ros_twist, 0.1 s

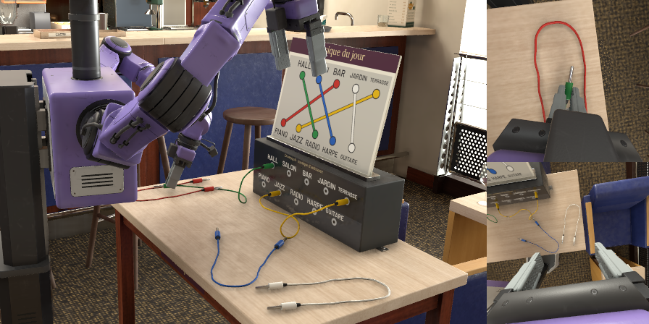R 398 -366 481, 25 3 -97, 25 -97 4, 94. L 316 317 26, -37 4 -93, 12 99 0, 13. Base. Camera -89 -1396 644, 33 90 -30, 94 -34 3

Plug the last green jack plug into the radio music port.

right_twist: {linear: {x: 0.000, y: 0.000, z: 0.000}, angular: {x: 0.00, y: 0.00, z: 0.00}}
right_gripper: {position: 0.094}
left_twist: {linear: {x: -0.043, y: -0.146, z: 0.187}, angular: {x: -0.01, y: -0.02, z: -1.08}}
left_gripper: {position: 0.000}
cmd_vel: {linear: {x: 0.000, y: 0.000}, angular: {z: 0.00}}
